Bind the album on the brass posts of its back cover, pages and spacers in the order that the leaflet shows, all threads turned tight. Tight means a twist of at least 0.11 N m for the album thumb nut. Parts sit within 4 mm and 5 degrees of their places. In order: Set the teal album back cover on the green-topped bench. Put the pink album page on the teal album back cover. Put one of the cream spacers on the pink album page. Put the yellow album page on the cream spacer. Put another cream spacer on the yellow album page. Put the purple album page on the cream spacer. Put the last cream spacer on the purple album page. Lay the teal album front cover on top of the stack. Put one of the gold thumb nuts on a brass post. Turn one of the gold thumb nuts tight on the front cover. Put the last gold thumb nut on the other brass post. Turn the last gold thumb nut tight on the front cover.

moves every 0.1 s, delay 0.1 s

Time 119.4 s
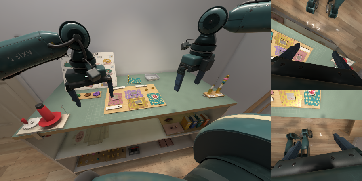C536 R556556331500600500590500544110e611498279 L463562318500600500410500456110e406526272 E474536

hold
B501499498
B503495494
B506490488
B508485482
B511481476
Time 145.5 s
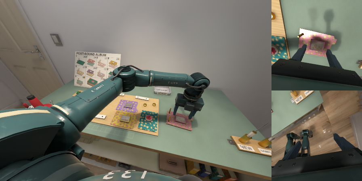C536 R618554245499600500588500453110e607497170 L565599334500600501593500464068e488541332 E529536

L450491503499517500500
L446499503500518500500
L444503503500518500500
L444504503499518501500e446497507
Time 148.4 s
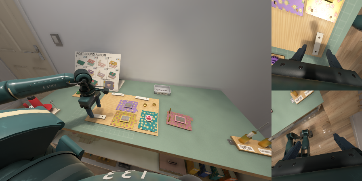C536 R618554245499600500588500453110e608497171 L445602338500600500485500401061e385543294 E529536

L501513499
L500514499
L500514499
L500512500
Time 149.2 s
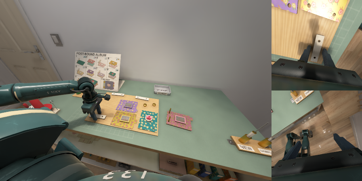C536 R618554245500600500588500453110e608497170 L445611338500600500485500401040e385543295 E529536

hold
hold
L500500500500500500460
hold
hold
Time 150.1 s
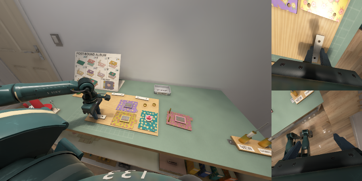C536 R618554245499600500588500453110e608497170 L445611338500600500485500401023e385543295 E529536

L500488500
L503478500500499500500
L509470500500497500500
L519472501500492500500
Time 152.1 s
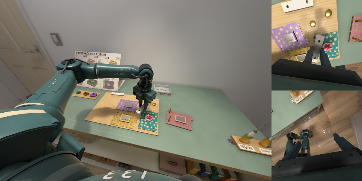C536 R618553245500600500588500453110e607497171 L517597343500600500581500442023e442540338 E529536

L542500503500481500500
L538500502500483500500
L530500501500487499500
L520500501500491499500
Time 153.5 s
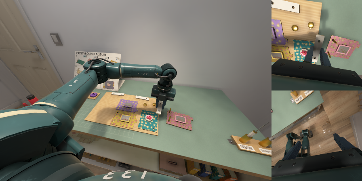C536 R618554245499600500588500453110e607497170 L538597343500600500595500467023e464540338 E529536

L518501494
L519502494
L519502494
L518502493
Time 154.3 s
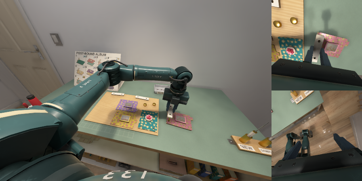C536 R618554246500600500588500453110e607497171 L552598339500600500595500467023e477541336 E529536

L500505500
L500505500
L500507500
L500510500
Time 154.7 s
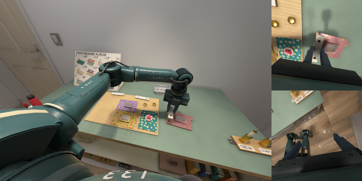C536 R618554245500600500588500453110e607497171 L552600339500600500595500468023e477543336 E529536

L500514500
L500516500
L500516500
L500514500
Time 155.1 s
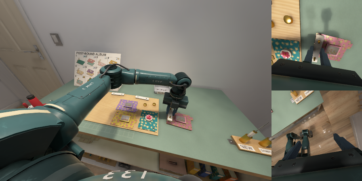C536 R618554245500600500588500453110e607497171 L552606339500600500595500467023e477546336 E529536

L500510500
L500507500
hold
hold
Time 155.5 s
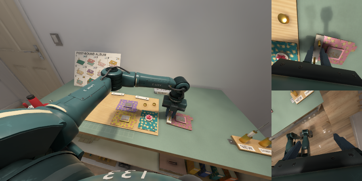C536 R618554245500600500588500453110e607497171 L552610339500600500595500467023e477547336 E529536

hold
L500501500500500500513
hold
hold
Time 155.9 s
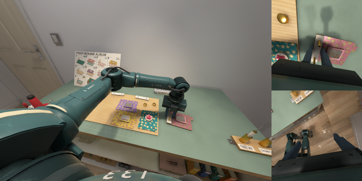C536 R618554246499600500588500453110e607497171 L552610339500600500595500467036e477547336 E529536

hold
L500495500
L500488500
L499477500
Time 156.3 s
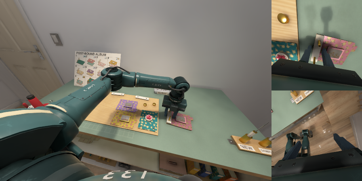C536 R618554245499600500588500453110e607497170 L552608338500600500595500467036e477546336 E529536

L498466500
L487465500500499500500
L468475498500498500500
L452489497500497500500
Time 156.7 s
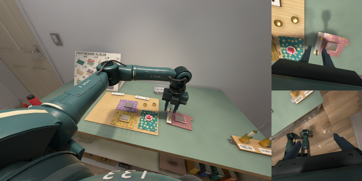C536 R618554245499600500588501453110e607497171 L546596338500600501595500469036e470540338 E529536

L446498496499497500500
L444504496499497501500e444499503
Re501498500 L444506496499497501500e445499498
L444506496500497501500
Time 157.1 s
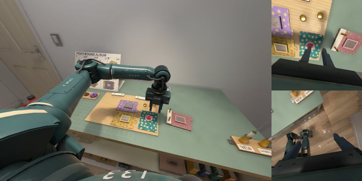C536 R618554246500600500588500453110e608497170 L526597336500600500596500472036e453541339 E529536

L443506496500497501500
L445504497500497500500
L446505496499497500500
L452505496499497501500
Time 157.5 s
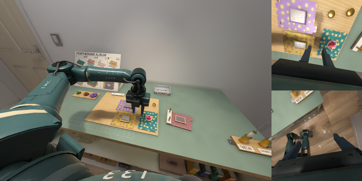C536 R618554245499600500588500453110e608497170 L500599334501600500597499477036e424542333 E529536

L462503497
L474502499500499501500
L485501500
L494501500
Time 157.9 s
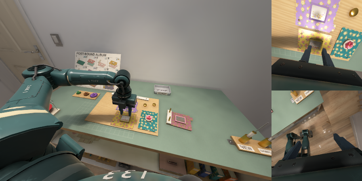C536 R618554245499600500588500453110e608497171 L488600334500600500598500479036e413542326 E529536

hold
hold
hold
L500504500500499500536
L500508500
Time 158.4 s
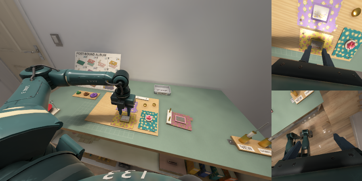C536 R618554245499600500588500453110e608497170 L487600334500600500598500479036e413542326 E529536

L499512500
L500514500
L500515500
L500514500
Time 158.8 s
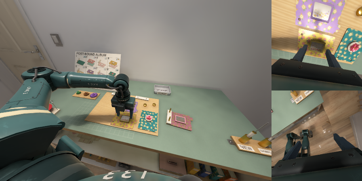C536 R618554245499600500588500453110e608497171 L487606333500600500598500480072e413545326 E529536

L500512500
L500510500
L500506500
L500503500
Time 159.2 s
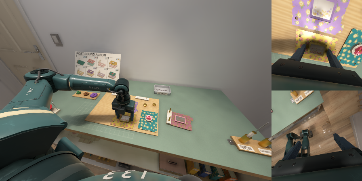C536 R618554245500600500588500453110e608497170 L487610334500600500598500480072e413546326 E529536

hold
hold
hold
L500500500500500500460
L500500500500500500460
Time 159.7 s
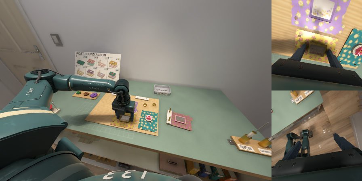C536 R618554245499600500588500453110e608497170 L487611334500600500598500480068e413546326 E529536

L500500500500500500460
L500500500500500500460
L500500500500500500490
L500500500500500500490
L500496500500500500490
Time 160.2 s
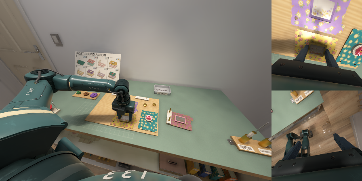C536 R618554245499600500588500453110e608497170 L487611334500600500598500480055e413546326 E529536

L500489500e499493500
L504479500
L509470500500501500500
L521470499
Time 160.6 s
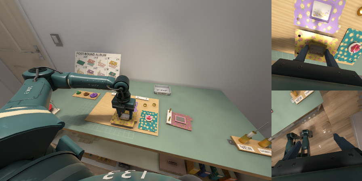C536 R618554245500600500588500453110e608497170 L489603333500600500598500480055e414543327 E529536

L536479499500502500500
L548490499
L553497499500502500500e554496520
L553500498500502500500e553497516
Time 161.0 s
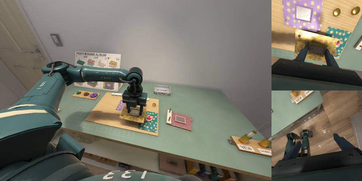C536 R618555246500600500588500453110e608497171 L507597333499600500597501477055e432541335 E529536

L553500498500502499500e552499511
L553500498500502499500e551500507
L553500499500503499500e553499503
L554499499
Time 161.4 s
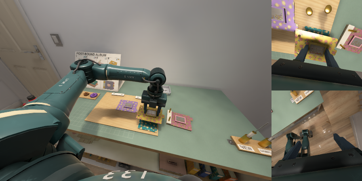C536 R618555245499600500588500453110e608497171 L526597333499600500597500474055e449541339 E529536

L553500498500502499500
L553501498500502500500
L553501498501502500500
L552500499501502499500
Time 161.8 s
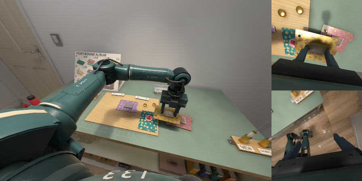C536 R618554245500600500588500453110e608497171 L551597332499600499596501471055e477540336 E529536

L551500499501503499500
L545500499
L537500499
L525500500500501499500
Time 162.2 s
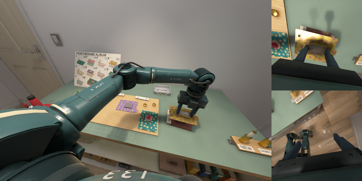C536 R618554245500600500588500453110e607497171 L569597331499600500595501469055e492541330 E529536

L514501501
L505501501
L502500501
hold
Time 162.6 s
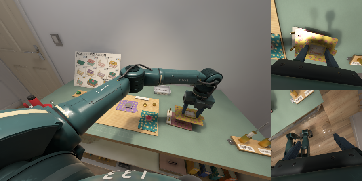C536 R618554245500600500588500453110e608497170 L574597332500600500595500468055e499541325 E529536

hold
hold
L495500501
L490500502
L487501504
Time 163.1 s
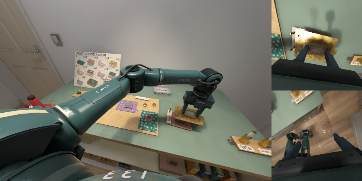C536 R618554245499600500588500453110e608497170 L574597332500600500595500468055e499541326 E529536

L486502504
L487503503
L488504502
L493504501
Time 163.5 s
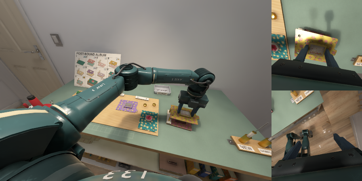C536 R618554245499600500588500453110e608497170 L567598333500600500595500468055e492542330 E529536

L498505500
L500505500
L500505500
L500506500
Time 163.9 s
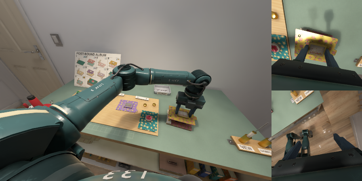C536 R618554245499600500588500453110e608497170 L566600333500600500595500468055e491542330 E529536

L500508500
L500510500
L500512500
L500513500
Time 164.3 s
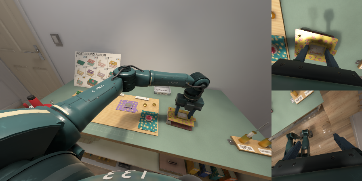C536 R618554245499600500588500453110e608497170 L566604333500600500595500468055e491545330 E529536

L500512500
L500508500
L500505500
L500503500
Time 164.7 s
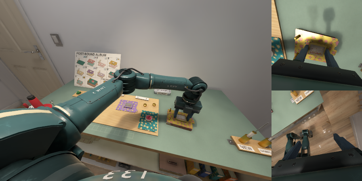C536 R618554245499600500588500453110e608497170 L566608333500600500595500468055e492547330 E529536

hold
hold
L500501500500500500513
hold
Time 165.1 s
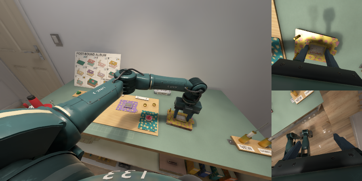C536 R618554245500600500588500453110e608497171 L566608334500600500595500468055e492547330 E529536

hold
hold
L500498500
L500491500
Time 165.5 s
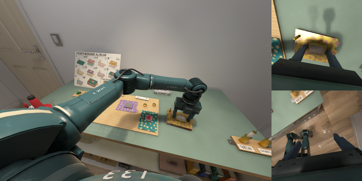C536 R618554245499600500588500453110e608497170 L566609333500600500595500468068e492547330 E529536

L500483501
L496472503500502500500
L489467506500506500500
L475475515500511500500
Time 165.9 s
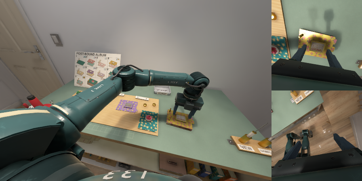C536 R618554245499600500588500453110e608497170 L564598335500600500593500464068e489541331 E529536

L461489523499516500500
L453499529499519500500
L451502529500520500500
L452504528500519500500
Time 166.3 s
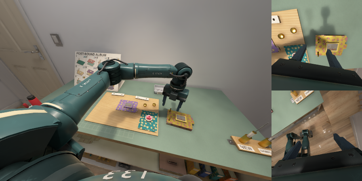C536 R618554245499600500588500453110e608497170 L546596345500600500581500442068e471540337 E529536

L452504529500519500500
L452504529500519501500
L452503529500519501500
L452503529500519500500
